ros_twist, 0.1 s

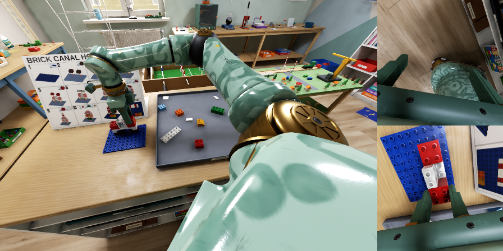R 578 -258 882, 0 0 -100, 68 -73 0, 30. L 396 240 665, 0 0 -100, 0 -100 0, 110. Base. Head -58 46. Camera 174 -68 1228, 37 -59 -72, -85 -53 0

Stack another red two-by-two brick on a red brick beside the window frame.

right_twist: {linear: {x: 0.000, y: -0.001, z: 0.005}, angular: {x: 0.00, y: 0.00, z: 0.00}}
right_gripper: {position: 0.019}
left_twist: {linear: {x: 0.000, y: 0.000, z: 0.000}, angular: {x: 0.00, y: 0.00, z: 0.00}}
left_gripper: {position: 0.110}
cmd_vel: {linear: {x: 0.000, y: 0.000}, angular: {z: 0.00}}
head: {pan: 0.00, tilt: 0.00}
